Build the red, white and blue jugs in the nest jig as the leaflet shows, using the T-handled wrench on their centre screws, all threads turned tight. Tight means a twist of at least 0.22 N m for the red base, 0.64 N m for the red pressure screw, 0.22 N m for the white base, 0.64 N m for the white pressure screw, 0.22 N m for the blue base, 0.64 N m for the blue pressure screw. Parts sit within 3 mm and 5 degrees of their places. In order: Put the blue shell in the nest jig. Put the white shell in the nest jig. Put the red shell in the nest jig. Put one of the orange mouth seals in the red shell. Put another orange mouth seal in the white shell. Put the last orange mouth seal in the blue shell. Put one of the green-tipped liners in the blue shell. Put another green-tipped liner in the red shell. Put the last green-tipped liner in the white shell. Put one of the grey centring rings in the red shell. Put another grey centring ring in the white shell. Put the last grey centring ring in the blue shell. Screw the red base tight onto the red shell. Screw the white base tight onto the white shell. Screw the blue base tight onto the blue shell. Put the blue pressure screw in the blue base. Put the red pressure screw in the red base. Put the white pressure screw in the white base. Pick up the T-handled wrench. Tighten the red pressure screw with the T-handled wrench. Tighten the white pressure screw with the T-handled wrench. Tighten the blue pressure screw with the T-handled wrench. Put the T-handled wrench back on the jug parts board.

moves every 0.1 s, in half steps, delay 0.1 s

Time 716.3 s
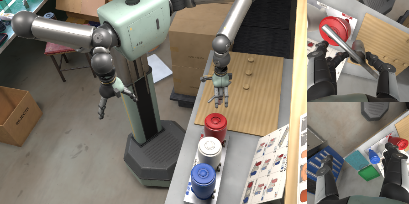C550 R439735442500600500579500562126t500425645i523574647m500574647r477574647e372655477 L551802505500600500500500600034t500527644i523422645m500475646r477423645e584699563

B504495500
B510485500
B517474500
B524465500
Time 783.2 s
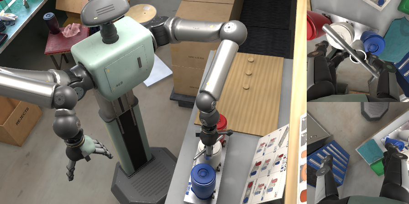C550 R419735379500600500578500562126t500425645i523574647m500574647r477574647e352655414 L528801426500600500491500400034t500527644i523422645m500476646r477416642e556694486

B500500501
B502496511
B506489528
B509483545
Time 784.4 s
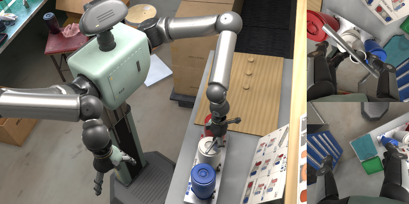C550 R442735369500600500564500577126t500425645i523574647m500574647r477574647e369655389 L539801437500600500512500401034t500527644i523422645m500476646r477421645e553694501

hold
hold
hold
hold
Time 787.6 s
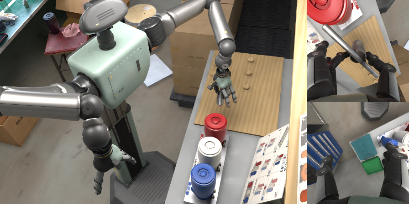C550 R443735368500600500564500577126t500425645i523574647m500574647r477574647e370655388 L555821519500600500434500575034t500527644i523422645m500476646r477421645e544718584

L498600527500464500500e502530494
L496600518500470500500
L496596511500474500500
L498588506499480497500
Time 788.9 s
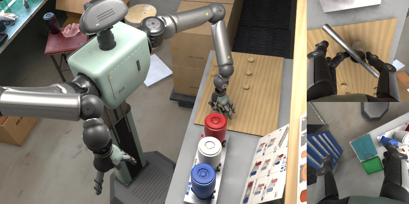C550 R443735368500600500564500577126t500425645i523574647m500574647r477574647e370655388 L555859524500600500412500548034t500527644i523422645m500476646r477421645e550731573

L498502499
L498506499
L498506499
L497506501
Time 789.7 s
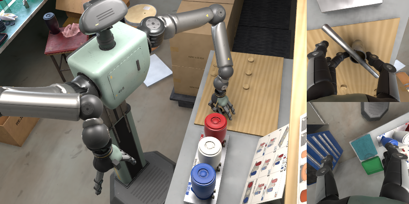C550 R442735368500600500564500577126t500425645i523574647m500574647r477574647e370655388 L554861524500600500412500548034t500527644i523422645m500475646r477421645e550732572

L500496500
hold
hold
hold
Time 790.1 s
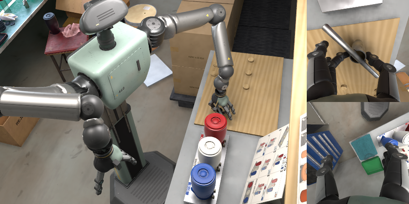C550 R443735368500600500564500577126t500425645i523574647m500574647r477574647e370655388 L555861524500600500412499548034t500527644i523422645m500475646r477421645e550732572

L497498501t500485495m500524491r500501500
Lt500499500m500503500r500501500
L497488501t500501500m500500501r500499500e495500509
L498474499m500499500r500499500e490498520
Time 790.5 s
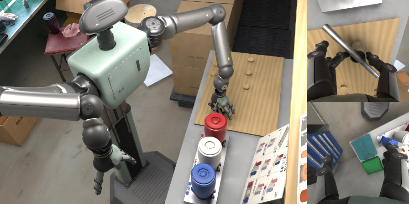C550 R442735368500600500564500577126t500425645i523574647m500574647r477574647e370655388 L555861524500600500412500548037t500529645i523422645m500474647r477421645e550732573

L498452499t500500499e488486525
L498432499m500500499e486474529
L497420501t500504500i500494497m500495500r500495497e483470532
L497420501t500509500i500486492m500491500r500487493e483470532
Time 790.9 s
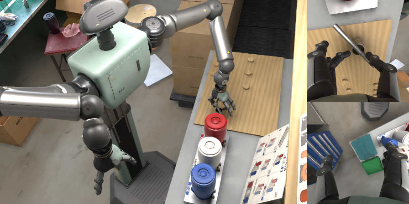C550 R443735368500600500564500577126t500425645i523574647m500574647r477574647e370655388 L555848524500600500412500548038t500529644i523421645m500473646r477420644e546727580

L500428500500500500500t500512501i500484491m500488501r500486492
L500444500t500513501i500485490m500488501r500487492
L497462501t500513500i500488491m500488500
L498478499t500509500i500492493r500496497
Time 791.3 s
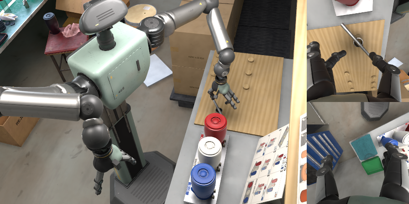C550 R442735368500600500564500577126t500425645i523574647m500574647r477574647e370655388 L555835524500600500412500548065t500542645i523403634m500459647r477405636e543724585

L498488499i500495495r500496497
L497496501i500497498r500496497
Lr500496496
Lm500499500r500496496
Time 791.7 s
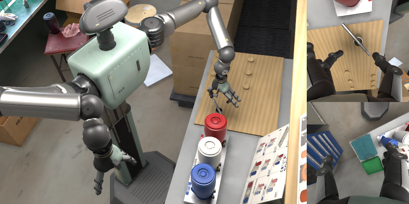C550 R443735368500600500564500577126t500425645i523574647m500574647r477574647e370655388 L555834524500600500412500548075t500547645i523397629m500455646r477401633e543723585

Lr500496496
hold
hold
L496500499
hold
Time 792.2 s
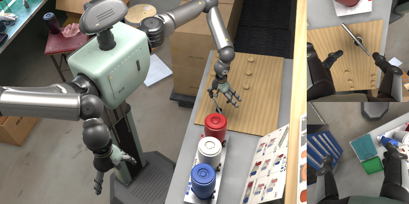C550 R443735368500600500564500577126t500425645i523574647m500574647r477574647e370655388 L555834524500600500412500548075t500547645i523398629m500454646r477398629e543723585

L498498499
hold
hold
hold
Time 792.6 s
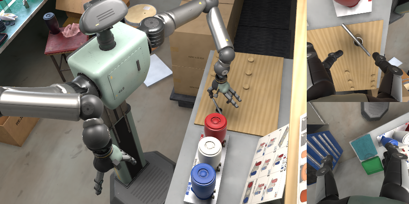C550 R443735368500600500564500577126t500425645i523574647m500574647r477574647e370655388 L555834523500600500412500548075t500547645i523398629m500454646r477398629e543723585

hold
hold
hold
hold
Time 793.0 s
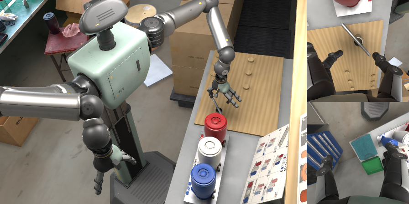C550 R443735368500600500564500577126t500425645i523574647m500574647r477574647e370655388 L555834523500600500412500548075t500547645i523398629m500454646r477398629e543723585

done
